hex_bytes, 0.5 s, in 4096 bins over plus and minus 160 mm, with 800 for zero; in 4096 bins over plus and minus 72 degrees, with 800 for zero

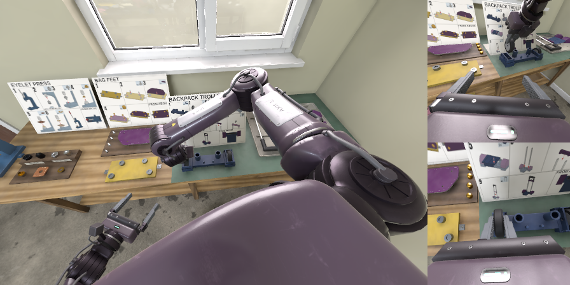R -143 577 364, -6 82 57, 99 0 12, 21. L -272 575 135, 30 33 90, 95 0 -32, 110. Base. Head -30 54. Camera 711, 0 81 59, 100 0 0

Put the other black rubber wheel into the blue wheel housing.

79C7F3875800800800FFF803806804800800800000800800800800800
